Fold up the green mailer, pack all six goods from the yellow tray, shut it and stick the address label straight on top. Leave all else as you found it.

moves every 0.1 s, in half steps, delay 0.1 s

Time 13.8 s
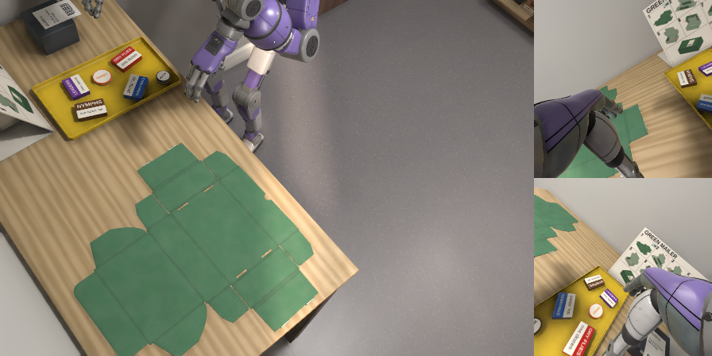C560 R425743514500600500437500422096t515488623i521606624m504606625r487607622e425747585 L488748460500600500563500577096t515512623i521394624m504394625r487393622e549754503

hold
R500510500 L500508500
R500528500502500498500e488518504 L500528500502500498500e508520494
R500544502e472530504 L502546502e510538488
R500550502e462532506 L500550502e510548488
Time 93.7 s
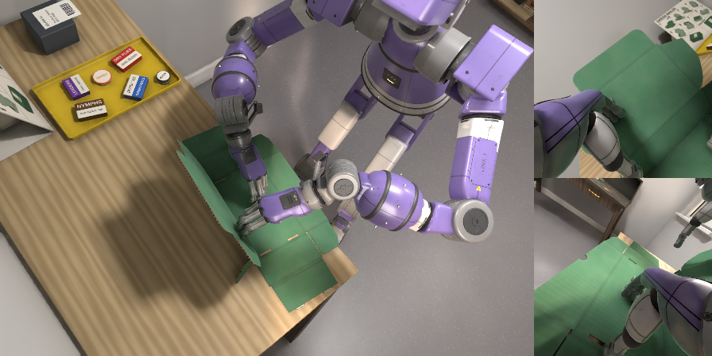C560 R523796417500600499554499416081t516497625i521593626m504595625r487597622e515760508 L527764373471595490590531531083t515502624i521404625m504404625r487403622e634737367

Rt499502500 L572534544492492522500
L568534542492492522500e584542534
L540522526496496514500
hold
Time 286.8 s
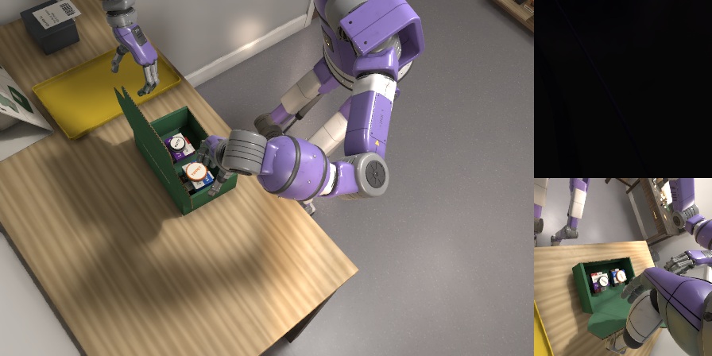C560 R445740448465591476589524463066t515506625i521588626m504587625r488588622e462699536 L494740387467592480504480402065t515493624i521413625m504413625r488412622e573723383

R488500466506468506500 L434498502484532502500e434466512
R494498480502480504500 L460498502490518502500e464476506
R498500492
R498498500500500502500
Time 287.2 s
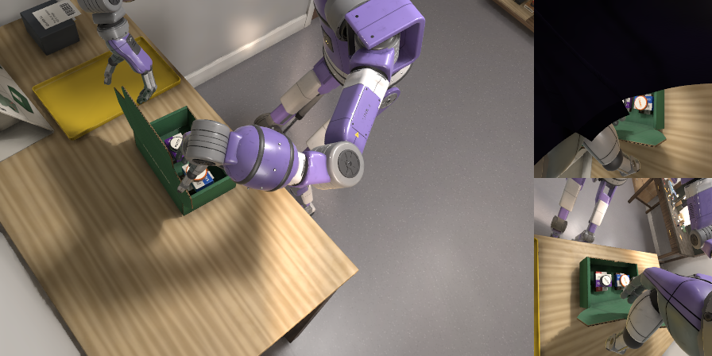C560 R443740443468590471594528482066t515506625i521588626m504587625r488588622e465698523 L482740387463590478486471405065t515493624i521413625m504413625r488412622e558718385

R500498500
hold
hold
L500502498
R498502500
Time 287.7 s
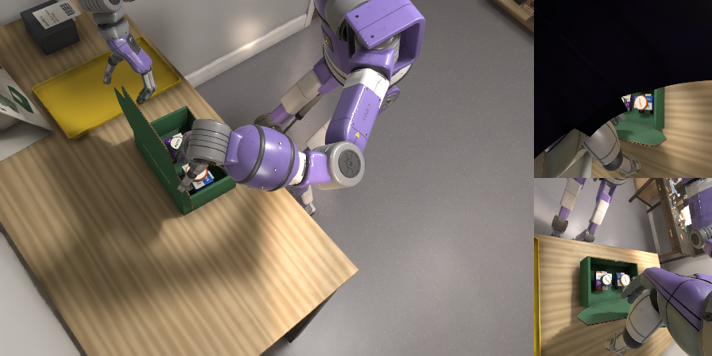C560 R443740443467590472594529482066t515506625i521588626m504587625r488588622e465698522 L482740387462590478486471405065t515493624i521413625m504413625r488412622e559718385

hold
hold
hold
R500530500t500499500m500501500r500501500 L498530502t500504500i500496500m500496500r500497500
R500560500 L496562502
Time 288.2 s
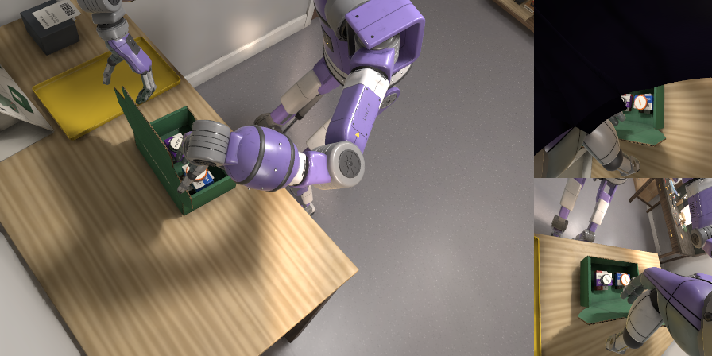C560 R443740443467590472594529482066t515506625i521588626m504587625r488588622e465698522 L483740387462590478487471405065t515493624i521413625m504413625r488412622e559718385

R500572500 L496574502t500503500m500497500
R498566500t500502500i500498500m500497500r500497500e500526506 L498566502t500497500i500504500m500504500r500503500
R500538502498506500500t500504500i500496500m500496500r500496500e498514510 L500538502502496502500t500495500i500504500m500502500
R498508504496510498500t500506500i500494500m500493500r500494500 L504508498504490504500t501485500i500509500m500504500r500506500
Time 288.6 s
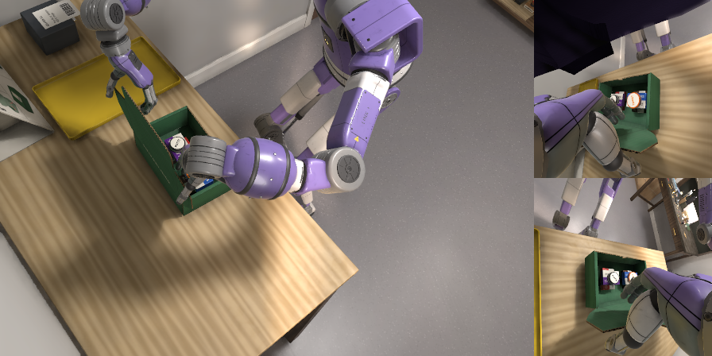C560 R443754442467590472594529482067t515505625i521587626m504588625r488588622e465705523 L482754388462590478487471405071t515496625i521410625m504410625r488410622e561725386

R498494508494512496500t500510500r500495500 L508494494504488504500t500497500i500504500m500504500r500503500
R498494510494512496500t500510500i500494500m500493500r500493500 L510492492504488504500t500495500i500507500m500509500r500507500
R500494510494514496500t500510500i500490500m500490500r500489500 L510492496506484504500t500494500i500510500m500512500r500511500
R504494508492516494500t500499500i500499500m500499500r500494500 L510494500508482504500t500490500i500512500m500512500r500512500
